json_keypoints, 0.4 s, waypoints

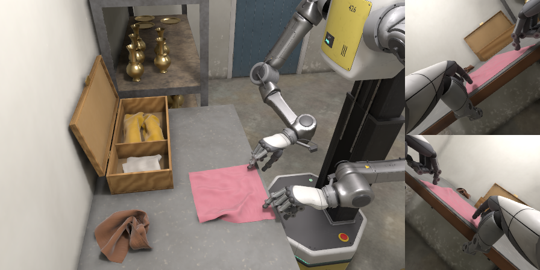R 416 191 -2, 52 17 -83, 79 26 55, 45, tips 12 9 134, 16 93 136, 7 47 80, -11 43 71. L 412 388 2, 56 -8 -83, -82 11 -56, 46, tips 12 -8 134, 16 -93 135, 7 -47 80, -11 -43 72. Base. Camera 710 924 742, -9 -78 -61, -99 12 0
{"right": {"points": [353.2, 170.5, 98.5, 390.6, 182.8, -19.3, 441.7, 199.7, 16.3], "thumb": [11.8, 9.4, 134.1], "index": [16.3, 93.3, 135.5], "middle": [6.7, 46.9, 80.0], "ring": [-10.8, 43.3, 71.1]}, "left": {"points": [345.4, 397.1, 101.6, 385.1, 391.6, -16.2, 439.2, 384.3, 20.8], "thumb": [11.6, -8.1, 134.0], "index": [16.3, -93.2, 135.3], "middle": [7.0, -47.3, 79.8], "ring": [-10.8, -43.4, 71.6]}, "base": [0.0, 0.0, 0.000]}

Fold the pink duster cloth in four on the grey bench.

{"right": {"points": [353.0, 170.1, 88.2, 389.6, 182.4, -30.1, 441.7, 199.7, 6.1], "thumb": [11.3, 9.0, 134.1], "index": [16.2, 94.6, 135.0], "middle": [6.7, 46.9, 79.4], "ring": [-10.8, 43.3, 71.5]}, "left": {"points": [345.7, 396.6, 90.9, 385.2, 391.1, -27.0, 439.4, 383.8, 10.0], "thumb": [12.0, -8.1, 134.0], "index": [16.4, -93.5, 135.3], "middle": [7.1, -47.3, 80.6], "ring": [-10.8, -43.4, 71.9]}, "base": [0.5, 0.0, 0.000]}
